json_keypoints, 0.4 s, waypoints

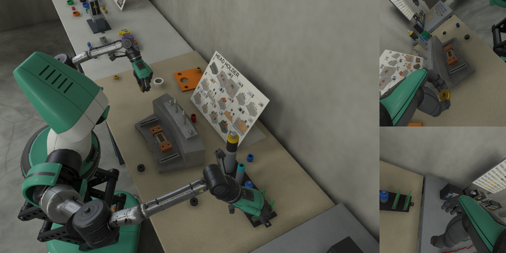R 703 -283 301, 0 1 -100, 100 3 0, 70, tips 15 4 125, 21 89 126, 4 89 125, -13 90 122, -28 92 108. L 276 443 154, -1 1 -100, -64 76 1, 23, tips 15 -27 124, 23 -64 125, 6 -66 125, -10 -43 56, -22 -41 51. Base. Camera 552 -735 1168, -3 67 -74, 100 3 -1
{"right": {"points": [702.8, -283.5, 421.2, 658.0, -284.0, 301.1, 748.1, -281.6, 301.3], "thumb": [15.4, 4.2, 124.8], "index": [20.7, 89.1, 125.7], "middle": [4.2, 89.5, 125.4], "ring": [-12.8, 89.8, 121.8], "little": [-27.7, 91.7, 108.2]}, "left": {"points": [277.0, 441.3, 274.3, 262.4, 459.2, 154.6, 290.1, 426.4, 154.0], "thumb": [14.6, -27.0, 124.2], "index": [23.4, -64.3, 125.4], "middle": [6.2, -65.6, 125.3], "ring": [-9.9, -42.5, 56.0], "little": [-21.6, -41.3, 50.9]}, "base": [0.0, 0.0, 0.000]}

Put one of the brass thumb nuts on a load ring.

{"right": {"points": [703.2, -283.5, 420.9, 658.3, -284.1, 300.8, 748.6, -281.6, 301.0], "thumb": [15.6, 3.5, 124.7], "index": [20.7, 89.4, 125.7], "middle": [4.2, 89.9, 125.2], "ring": [-12.7, 89.3, 121.7]}, "left": {"points": [359.0, 316.6, 335.6, 352.1, 328.3, 215.6, 365.8, 304.2, 215.6], "thumb": [17.8, -56.9, 113.2], "index": [21.0, -48.3, 119.6], "middle": [5.7, -50.5, 119.2], "ring": [-10.0, -42.8, 55.8], "little": [-21.3, -41.3, 50.8]}, "base": [-0.1, 0.0, 0.000]}
